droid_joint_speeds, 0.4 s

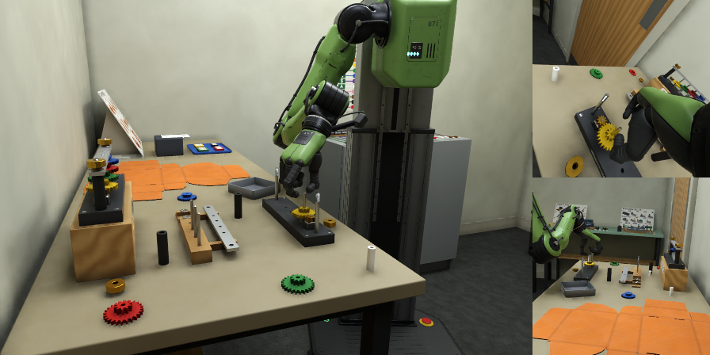R joints -5 28 128 -96 48, 416 -320 76, -1 -3 -100, 77 -64 1, 19, tips 17 23 107, 17 71 108, 6 43 74, -10 40 66. Torso joints 715. Base. Camera 1191 -374 312, -97 -3 -24, -3 100 0

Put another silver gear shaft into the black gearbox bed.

[0.29, 0.17, -0.11, -0.42, 0.40, 0.80, 0.000, 0.000, 0.000, 0.000, 0.000, 0.000, 0.000, 0.000, 0.000, 0.000, 0.000, 0.000, 0.000, 0.000, 0.000, 0.000]
